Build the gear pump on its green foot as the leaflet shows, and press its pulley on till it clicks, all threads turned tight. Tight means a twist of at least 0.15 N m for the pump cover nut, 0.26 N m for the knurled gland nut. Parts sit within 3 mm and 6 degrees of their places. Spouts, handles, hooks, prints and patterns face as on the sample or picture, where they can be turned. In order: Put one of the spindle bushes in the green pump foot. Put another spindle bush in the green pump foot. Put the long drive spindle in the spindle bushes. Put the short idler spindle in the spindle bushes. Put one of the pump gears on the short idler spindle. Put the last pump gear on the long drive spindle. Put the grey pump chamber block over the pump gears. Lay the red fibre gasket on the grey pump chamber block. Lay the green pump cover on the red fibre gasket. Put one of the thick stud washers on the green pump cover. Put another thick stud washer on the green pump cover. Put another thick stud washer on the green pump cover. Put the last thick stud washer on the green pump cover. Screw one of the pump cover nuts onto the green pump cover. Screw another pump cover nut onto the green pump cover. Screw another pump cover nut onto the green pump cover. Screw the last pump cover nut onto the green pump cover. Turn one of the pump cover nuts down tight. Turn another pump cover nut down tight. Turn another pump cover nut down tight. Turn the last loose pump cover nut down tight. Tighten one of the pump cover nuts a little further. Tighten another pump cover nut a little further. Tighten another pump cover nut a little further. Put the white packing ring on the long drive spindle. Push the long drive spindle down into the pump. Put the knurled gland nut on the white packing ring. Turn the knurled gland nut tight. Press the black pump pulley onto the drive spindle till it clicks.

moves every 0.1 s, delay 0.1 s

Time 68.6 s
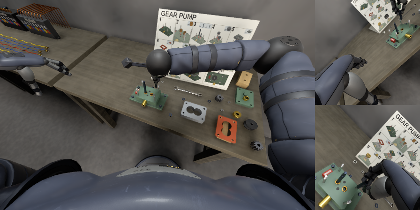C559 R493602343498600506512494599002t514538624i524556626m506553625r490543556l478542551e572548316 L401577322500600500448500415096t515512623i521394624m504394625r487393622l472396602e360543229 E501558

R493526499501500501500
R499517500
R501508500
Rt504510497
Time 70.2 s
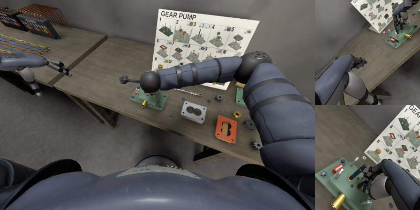C559 R491615343497600507512493599003t515537624i525556626m507554624r490543556l478542551e570556315 L401577322500600500448500415096t515512623i521394624m504394625r487393622l472396602e360543229 E501558

hold
hold
hold
Rt501504499i499496499
R500501500t500501500i500499500
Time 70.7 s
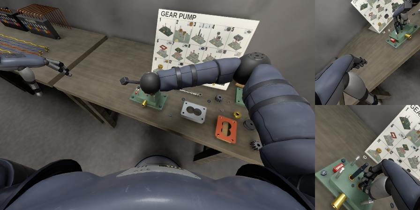C559 R491615343497600507512493599003t515537624i525556626m507554624r490543556l478542551e570557315 L401577322500600500448500415096t515512623i521394624m504394625r487393622l472396602e360543229 E501558

Rt500498500i500501500m500502500
Rt500497500i500502500m500503500
Rt500496500i500504499m500505500
Rt500494500i500507499m500508500r500499502l500499501
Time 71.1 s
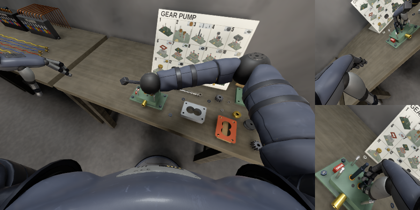C559 R491616343497600507512493599008t515535624i525559626m507556624r490543556l478542551e570557315 L401577322500600500448500415096t515512623i521394624m504394625r487393622l472396602e360543229 E501558

R500499500i499505500m500507501r500497503l500499504
Rr500498506l500499503
R500498499r500499504l501499505
R500497499l500500503
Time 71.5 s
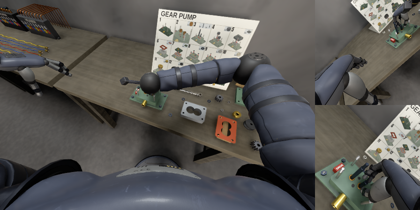C559 R491615343497600507512493599019t515530624i524565626m507564625r490540561l478540554e569557315 L401577322500600500448500415096t515512623i521394624m504394625r487393622l472396602e360543229 E501558

R500494500r500500502l500500503
R501490500r500500502
R501486500r500500502
R500485500r500500502l501500501e500488501
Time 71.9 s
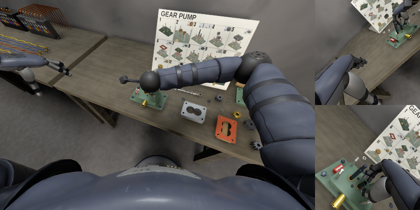C559 R491611342497600507512493599020t515529624i524564626m507564625r490540564l478540558e570555316 L401577322500600500448500415096t515512623i521394624m504394625r487393622l472396602e360543229 E501558

R500490500500500499500r500500502e499490501
Rl500499501
Rl500499501
hold
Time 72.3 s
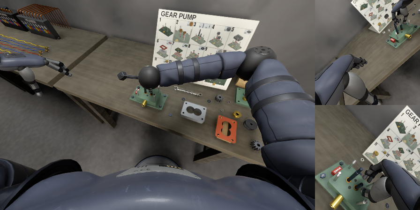C559 R491609342498600507512493599020t515529624i524564626m507564625r490540566l478539559e570552316 L401577322500600500448500415096t515512623i521394624m504394625r487393622l472396602e360543229 E501558

R501498500t500496500i499504500m500504500
R502489499500496500500t500488500i499512500m500513500
R504478498500492500500t500483500i500516500m500517500
R511471496499487500500
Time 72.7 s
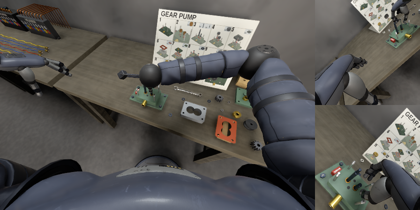C559 R492604342498600507506493600042t515519624i523576626m507576625r490540566l478539560e572550315 L401577322500600500448500415096t515512623i521394624m504394625r487393622l472396602e360543229 E501558

R520469493499484500500
R532475488499482500500e548485483
R541483484499482500500e559487475
R547492481499482500500
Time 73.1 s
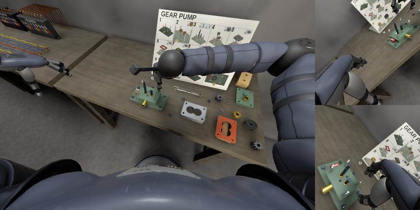C559 R504594337496600505481494598055t515512624i524581626m507582625r490540566l478539560e592543308 L401577322500600500448500415096t515512623i521394624m504394625r487393622l472396602e360543229 E501558

R550498479499483500500
R551503479499484499500
R551505479499484499500
R550506478499484499500
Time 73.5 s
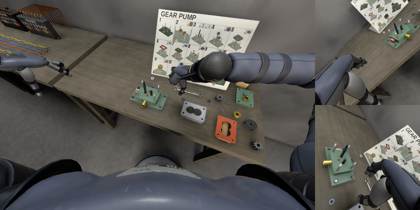C559 R528594327496600503454496589055t515511624i524581626m507582625r490540566l478539560e618545288 L401577322500600500448500415096t515512623i521394624m504394625r487393622l472396602e360543229 E501558

R550507477500484500500e544503432
R550508477500483500500e537503428
R549508477499482499500
R548509476499481499500
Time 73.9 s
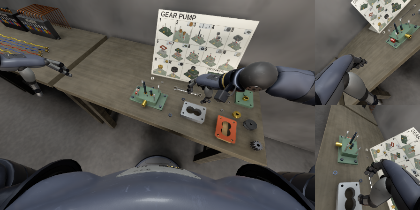C559 R549598316496600501433496574055t515511624i524581626m507582625r490540566l478539560e634547258 L401577322500600500448500415096t515512623i521394624m504394625r487393622l472396602e360543229 E501558

R547510475500481499500
R546511474500481499500
R545510473500481499500
R544510472499480499500e497503454
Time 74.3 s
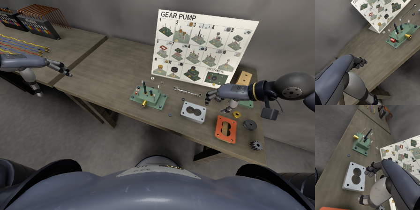C559 R569602305496600501415496553055t515511624i524581626m507582625r490540566l478539560e637548231 L401577322500600500448500415096t515512623i521394624m504394625r487393622l472396602e360543229 E501558

R544510471499480498500e495505459
R544509470500480498500
R544509470500480499500
R544510469499481499500
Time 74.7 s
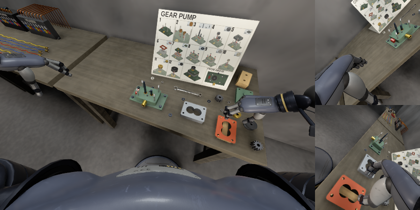C559 R588606292497600501404497527055t515511624i524581626m507582625r490540566l478539560e635549215 L401577322500600500448500415096t515512623i521394624m504394625r487393622l472396602e360543229 E501558

R543511470499481499500
R540511472499480498500
R536512475499480498500e497503493
R532514478499480498500
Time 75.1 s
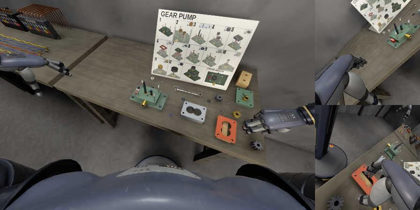C559 R605611280498600500400498499055t515511624i524581626m507582625r490540566l478539560e633550207 L401577322500600500448500415096t515512623i521394624m504394625r487393622l472396602e360543229 E501558

R528515481500480499500
R521517486500481499500
R513517491500484498500
R507517496499489498500
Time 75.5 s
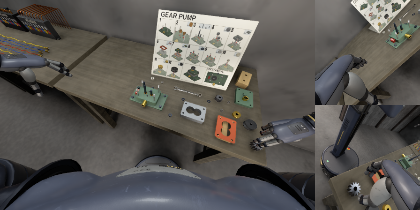C559 R612618274499600501403500476055t515511624i524581626m507582625r490540566l478539560e633550209 L401577322500600500448500415096t515512623i521394624m504394625r487393622l472396602e360543229 E501558

R502516499499494499500
R500511500
hold
hold
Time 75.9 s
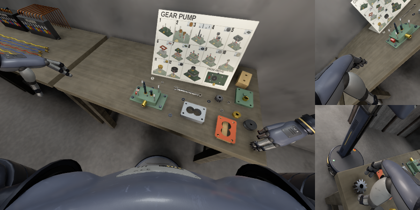C559 R613622274500600500404500471055t515511624i524581626m507582625r490540566l478539560e634549212 L401577322500600500448500415096t515512623i521394624m504394625r487393622l472396602e360543229 E501558

R500499500
hold
hold
R500504500
R499509500
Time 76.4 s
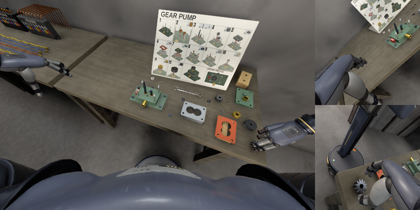C559 R613623274500600500404500471055t515511624i524581626m507582625r490540566l478539560e634549212 L401577322500600500448500415096t515512623i521394624m504394625r487393622l472396602e360543229 E501558

R499512501
R500513501
R500511500
R500509500
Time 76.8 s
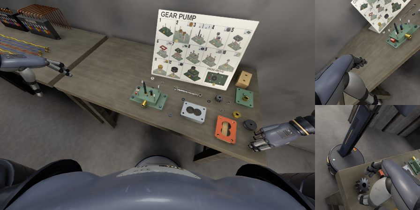C559 R612628274500600500404500471055t515511624i524581626m507582625r490540566l478539560e635549214 L401577322500600500448500415096t515512623i521394624m504394625r487393622l472396602e360543229 E501558

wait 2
R500500500
hold
Rt500505500i500496500m500496500
Rt500506500i500495500m500495500
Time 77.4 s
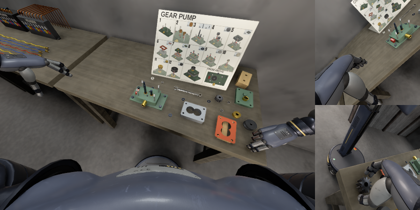C559 R613629274500600500404500471051t515514624i524579626m507580625r490540566l478539560e635549215 L401577322500600500448500415096t515512623i521394624m504394625r487393622l472396602e360543229 E501558

Ri500494500m500495500
Rt500504500i500494500m500495500
Rt500504500i500494500m500495500
Rt500504500i500494500m500495500
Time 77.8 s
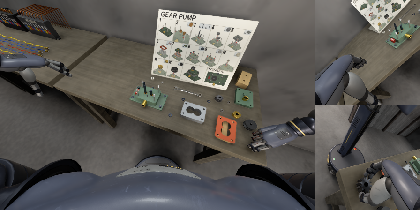C559 R613629274500600500404500471040t515519624i524572626m507574625r490540566l478539560e635549215 L401577322500600500448500415096t515512623i521394624m504394625r487393622l472396602e360543229 E501558

Rt500504500i500493500m500495500
Rt500499500i500498499m500495500
Rt500502500i499497499m500499500
Rt501509499i499495499m500498499r500501499l501500499
Rt501515497i499493499m499496498r500500497l501500497
